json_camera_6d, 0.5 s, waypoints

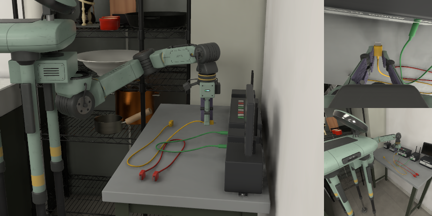R 164 41 1632, 2 95 31, -6 31 -95, 20. Base. Camera 1426, -1 -96 -27
{"arm": {"position": [0.164, 0.041, 1.632], "rotation": [0.998, -0.004, -0.068, -0.063, 0.310, -0.949], "gripper": 0.020}, "base": [0.000, 0.000, 0.000]}

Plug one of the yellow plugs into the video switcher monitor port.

{"arm": {"position": [0.199, 0.056, 1.623], "rotation": [0.987, 0.015, -0.161, -0.158, 0.314, -0.936], "gripper": 0.000}, "base": [0.000, 0.000, 0.000]}
